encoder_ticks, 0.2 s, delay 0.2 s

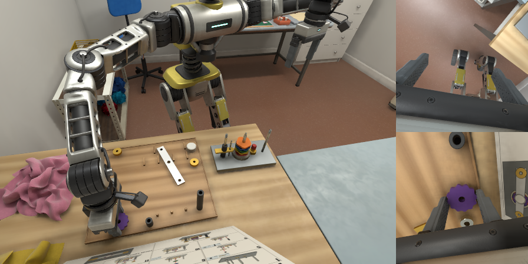R joints 86 66 -106 55 -80 73 -79, 457 -563 26, 0 0 -100, 92 -40 0, 48. L joints 112 49 -88 116 111 -100 69, 363 178 256, 0 0 -100, 0 -100 0, 110. Torso joints 355. Base. Camera 741 -510 571, -59 40 -71, 54 84 2
3029,2793,844,2669,1141,2883,1153,48,3319,2609,1047,3371,3313,910,2835,110,355,0,0,2048

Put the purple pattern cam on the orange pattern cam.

3107,2838,858,2912,1070,2946,1360,38,3319,2609,1047,3370,3313,910,2835,110,355,0,0,2048
